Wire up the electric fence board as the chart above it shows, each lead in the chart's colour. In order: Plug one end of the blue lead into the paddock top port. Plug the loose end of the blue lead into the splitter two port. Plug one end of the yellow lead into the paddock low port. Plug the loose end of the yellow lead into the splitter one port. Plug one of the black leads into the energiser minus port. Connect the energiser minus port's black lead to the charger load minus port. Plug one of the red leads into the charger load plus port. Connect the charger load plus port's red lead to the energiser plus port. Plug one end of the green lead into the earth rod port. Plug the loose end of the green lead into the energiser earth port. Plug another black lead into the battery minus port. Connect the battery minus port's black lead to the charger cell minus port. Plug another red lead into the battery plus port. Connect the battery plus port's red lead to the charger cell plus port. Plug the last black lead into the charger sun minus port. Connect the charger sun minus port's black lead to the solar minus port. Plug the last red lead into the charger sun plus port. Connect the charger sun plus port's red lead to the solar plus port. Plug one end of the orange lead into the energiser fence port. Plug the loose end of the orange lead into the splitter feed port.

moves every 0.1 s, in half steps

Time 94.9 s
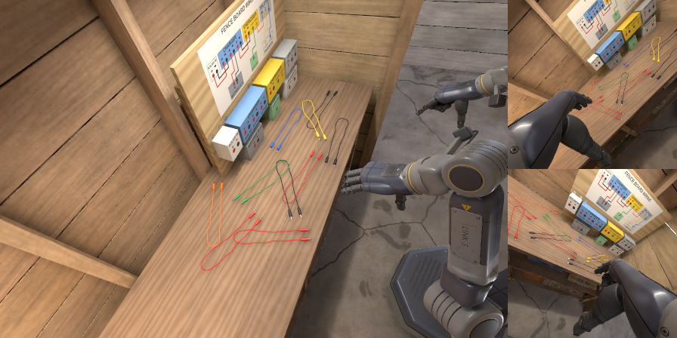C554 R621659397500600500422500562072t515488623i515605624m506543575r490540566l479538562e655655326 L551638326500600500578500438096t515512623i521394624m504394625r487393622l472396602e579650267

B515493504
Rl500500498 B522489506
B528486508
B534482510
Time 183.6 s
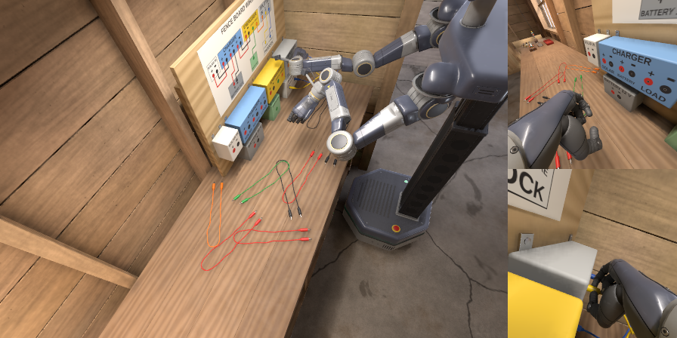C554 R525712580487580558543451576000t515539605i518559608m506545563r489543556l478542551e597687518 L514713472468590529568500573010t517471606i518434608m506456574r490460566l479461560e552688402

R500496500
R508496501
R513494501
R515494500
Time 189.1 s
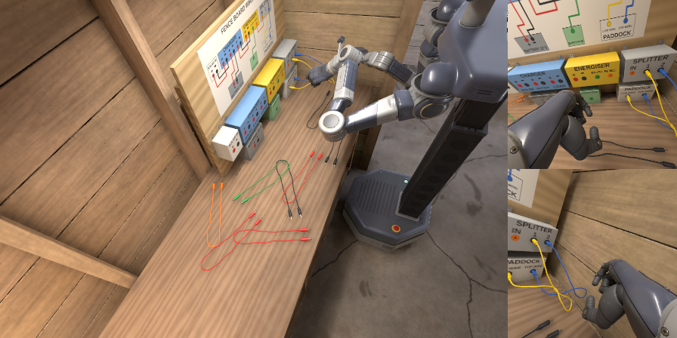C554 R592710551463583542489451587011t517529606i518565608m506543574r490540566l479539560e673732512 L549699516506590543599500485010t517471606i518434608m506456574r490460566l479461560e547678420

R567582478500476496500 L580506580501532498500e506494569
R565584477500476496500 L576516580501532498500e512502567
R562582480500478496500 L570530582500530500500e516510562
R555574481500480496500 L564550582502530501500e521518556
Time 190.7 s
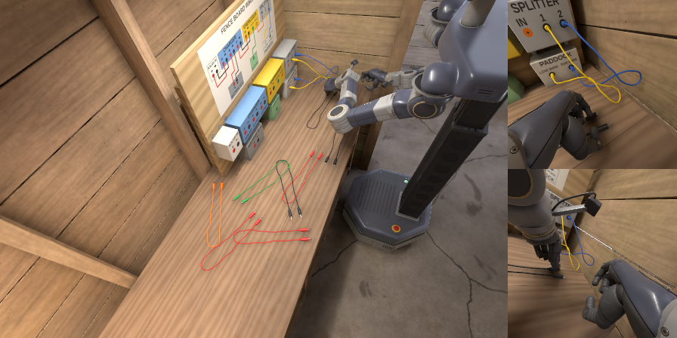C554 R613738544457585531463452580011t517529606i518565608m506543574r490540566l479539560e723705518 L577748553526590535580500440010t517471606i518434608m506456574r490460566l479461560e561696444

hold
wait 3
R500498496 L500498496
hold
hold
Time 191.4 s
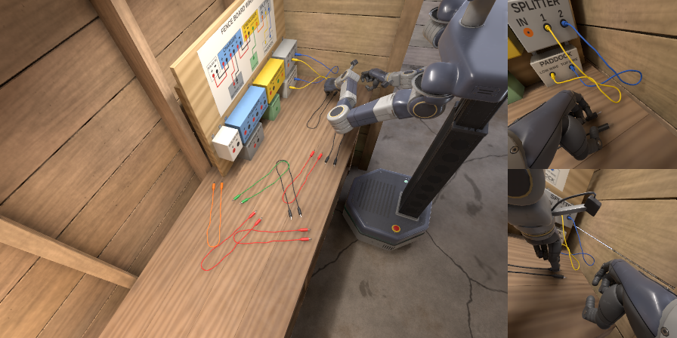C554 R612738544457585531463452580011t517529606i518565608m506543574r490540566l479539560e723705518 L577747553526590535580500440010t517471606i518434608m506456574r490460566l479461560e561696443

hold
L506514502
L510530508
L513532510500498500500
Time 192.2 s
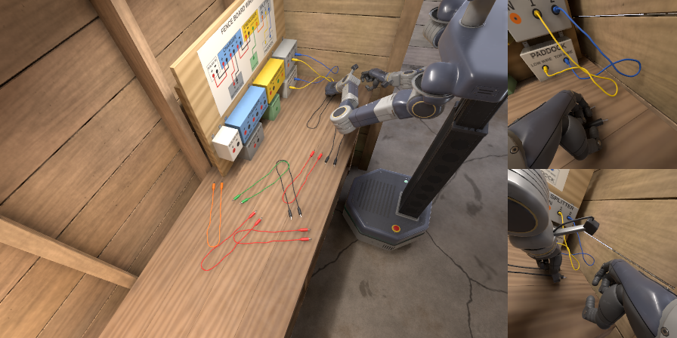C554 R613738544456585531463452580011t517529606i518565608m506543574r490540566l479539560e723705518 L579756555526590535581500441010t517471606i518434608m506456574r490460566l479461560e565700446

L509512493e501502498
L510508491
L510512491i499500500
L507512494
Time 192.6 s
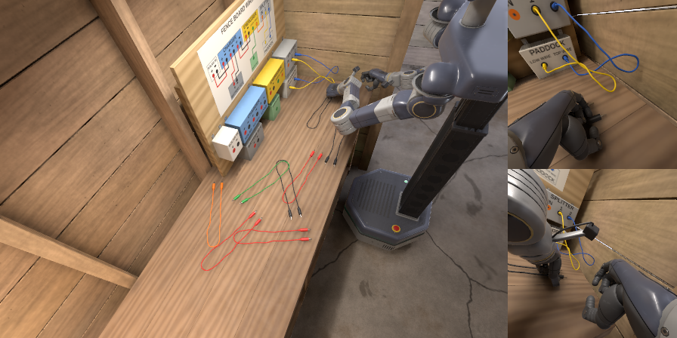C554 R613738543457585531463452580011t517529606i518565608m506543574r490540566l479539560e723705518 L581758554526590536581500441010t517471606i518435608m506456574r490460566l479461560e565701445

L504510495
R501498498 L504502495
hold
hold
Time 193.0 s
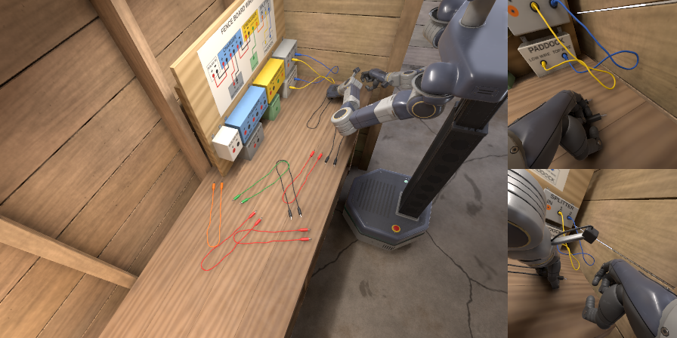C554 R613738544457585531463452580011t517529606i518565608m506543574r490540566l479539560e723705518 L581759553526590535581500441010t517471606i517435608m506456574r490460566l479461560e566702445

Lt500500501i500501500
hold
hold
Lt500501501
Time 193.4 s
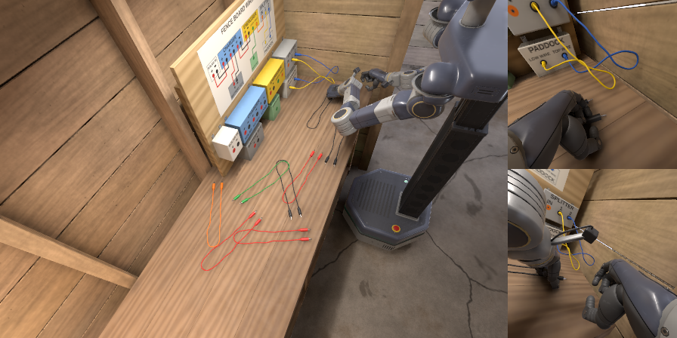C554 R613738544457585531463452580011t517529606i518565608m506543574r490540566l479539560e723705518 L581759553526590535581500441009t517470606i518435608m506456574r490460566l479461560e566702445

hold
Lt500496500i500505500
hold
Li501505500
Lt500497500i501505500
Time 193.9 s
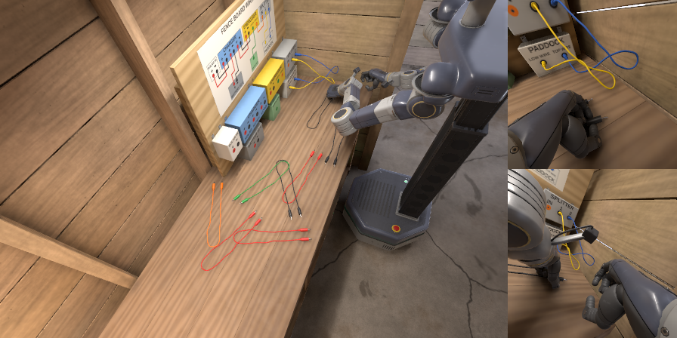C554 R613738544457585531463452580011t517529606i518565608m506543574r490540566l479539560e723705518 L581759553526590535581500441004t518467606i518439608m506456574r490460566l479461560e566702445

Li501505500
Lt500501500i499500500
Lt500499498i500503498m500500499r500500499l500500499
Lt500494496i501507496m500500497r500500497l500500497
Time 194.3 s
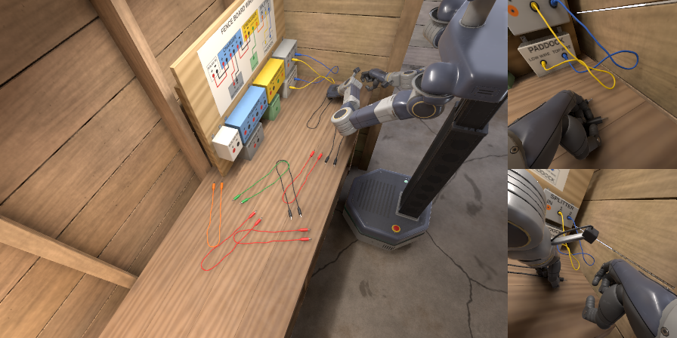C554 R613738544457585531463452580011t517529606i518565608m506543574r490540566l479539560e723705518 L581759553526590535581500441003t518467606i518442608m506456574r490460566l479461560e566702445

Lt501490495i502510495
Lt501492496i502507496m500500497r500500497l501500497
Lt501494498i501505498m500500497r500500497l501499497
L501498498t500496499i500504499m500500497
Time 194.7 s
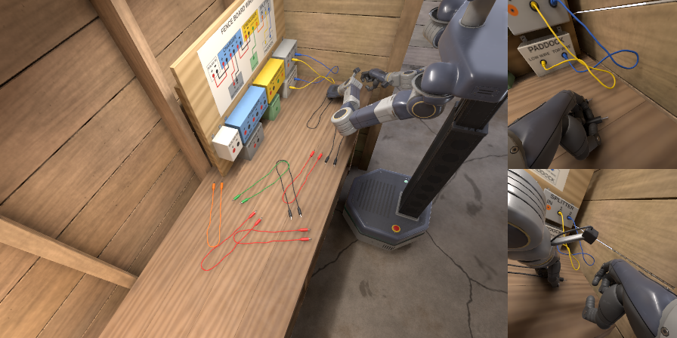C554 R613738544457585531463452580011t517529606i518565608m506543574r490540566l479539560e723705518 L581760553526590535581500441001t518466605i519443607m506456570r490460562l479461556e566702445

Lm500500497r500500497l500500498
Lm500500497r500500497l500500498
Lm500500497l500500498
L501496498
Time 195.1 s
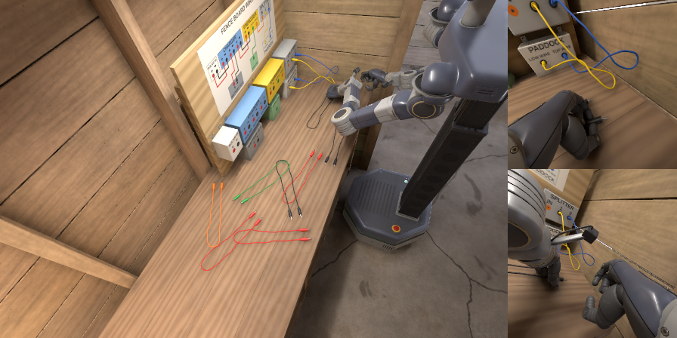C554 R613738544457585531463452580011t517529606i518565608m506543574r490540566l479539560e723705518 L581759553526590535581500441001t518466606i518443607m506456566r491460559l479460553e566702445

L501490498m500500497r499499498l500499499
L501478498
L501468498
L501454498m500499499r500498499l500499499e487480501
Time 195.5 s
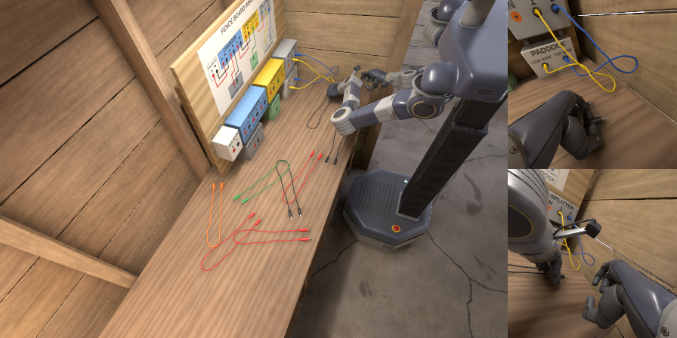C554 R613738544457585531463452580011t517529606i518565608m506543574r490540566l479539560e723705518 L581756553526590535581500441001t518466606i518443608m506456564r490459557l478459552e565701445

L501436498e481472503
L501414498e477466504
L500392496500498500500e474456507
L497378490500496500500e473448508
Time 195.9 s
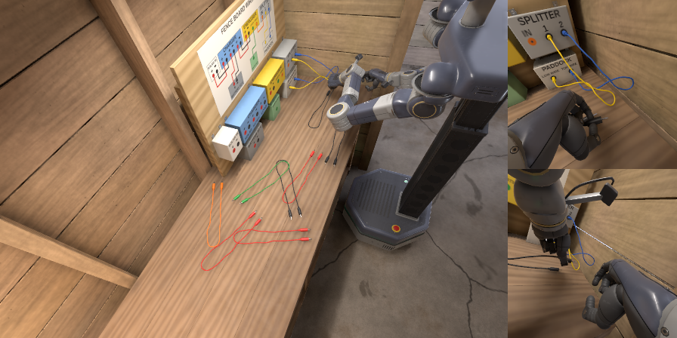C554 R613738544457585531463452580011t517529606i518565608m506543574r490540566l479539560e723705518 L581738553526590536581500442001t518466606i518443608m506455563r490458556l478458551e560693446

L495372485499492497500t501495497i501506497e477446510
L490374477498486495500t501493497i502507497e479446509
L486376466496480494500t501492496i502508496e480444507
L479384455496474494500t501491495i502509495e481446503
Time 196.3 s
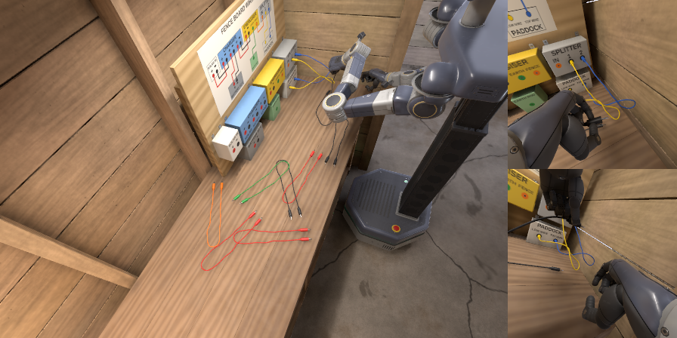C554 R613738544457585531463452580011t517529606i518565608m506543574r490540566l479539560e723705518 L579710548524590537587497450001t518466606i520443608m506455563r490458556l478458551e555681447

L467394443495466491500t501490495e481450494
L453414434496458488500t501489494i501510494e481458484
L442444425495452485500t501488494i501511494
L433472421495448485500
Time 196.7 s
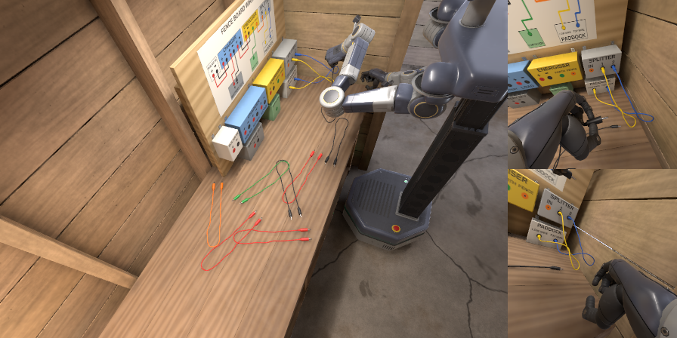C554 R613738544457585531463452580011t517529606i518565608m506543574r490540566l479539560e723705518 L569692535520589541597488478001t518465606i520444607m506455563r490458556l478458551e551673444

L428492421498446484500
L429502424500446485500e488512454
L431506431500446485500e483486452
L434510443502448486500e480464449
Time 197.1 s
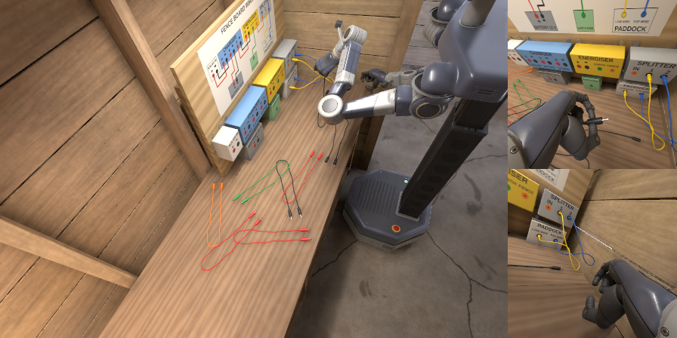C554 R612738544457585531463452580011t517529606i518565608m506543574r490540566l479539560e723705518 L554691519513587547596477517001t517465606i522444607m506455563r490458556l478458551e548673434

L436514457503448486500t503489494i498509495r500499499e483460456
L437520468506448485500t503493496i497506497e492476473
L441526481508448486500t503494497i498505498e498498488
L442530489507448488500i500504498
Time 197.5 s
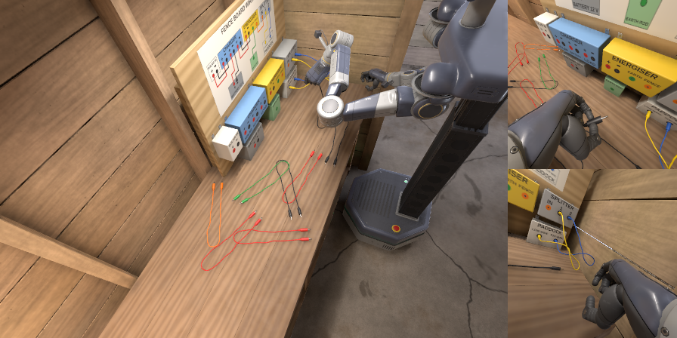C554 R613738543457585531463452580011t517529606i518565608m506543574r490540566l479539560e723705518 L540696512502584554579465551001t519466606i519444608m506455563r490457556l478458551e546668427

L442532494509448489500
L435534500510448491500
L423540508510450491500
L419542519509458493500t500494497i501506497
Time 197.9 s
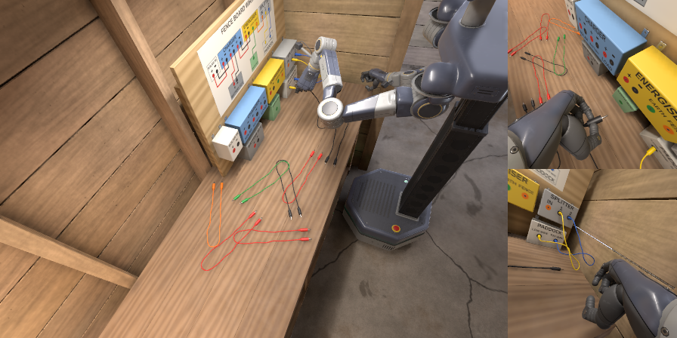C554 R613738543457585531463452580011t517529606i518565608m506543574r490540566l479539560e723705518 L524704513487581558551455574001t519465606i518443608m506455563r490457556l478458551e547674431

L422540527508474497500
L432532531504486500500t500493497i501507496
L448522527502494501500t501492496i502508495
L464512520502496501500t501490496i502509495
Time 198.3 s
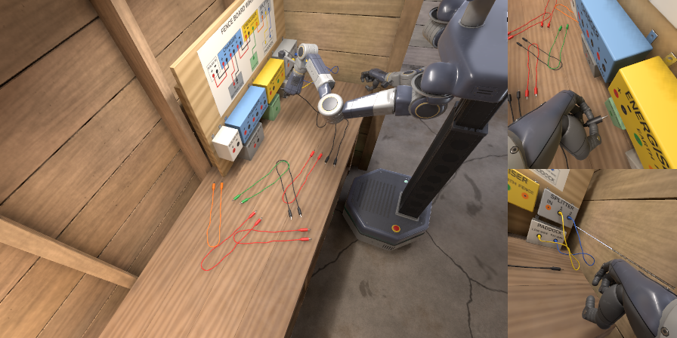C554 R612738544457585531463452580011t517529606i518565608m506543574r490540566l479539560e723705518 L508711519481579558539452578001t519465606i518443608m506455563r490457556l478458551e549675438

L478504511t501489495i502510495
L488500504t500490495
L496498500t500494497i501506497
L500498500t500495498
